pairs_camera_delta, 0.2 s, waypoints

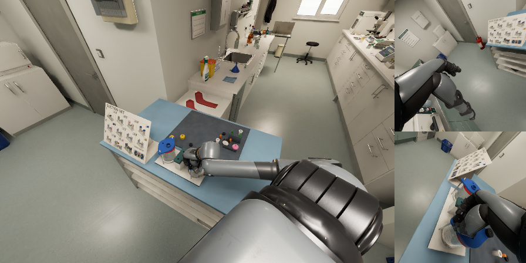R -36 178 753, 0 71 71, -77 -46 45, 19, tips 16 28 123, 25 64 125, 6 62 124, -13 41 58. L -577 248 70, 0 71 71, 62 56 -56, 96, tips 17 13 122, 29 -106 123, 6 -107 125, -18 -107 121. Base. Head -38 45. Camera 825, 0 -71 -71

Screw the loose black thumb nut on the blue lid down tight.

R: position x=-1 y=+1 z=-1 rotation rx=+0.0 ry=+13.1 rz=+13.1 grip=-14 thumb thumb_x=+3 thumb_y=+15 thumb_z=-4 index index_x=-1 index_y=-9 index_z=-3 middle middle_x=+0 middle_y=-6 middle_z=-2 ring ring_x=+0 ring_y=+1 ring_z=-1 | L: position x=+0 y=+1 z=+0 | base forward=+0 left=+0 turn_left=+0.0 | head pan=+0.1 tilt=+0.0
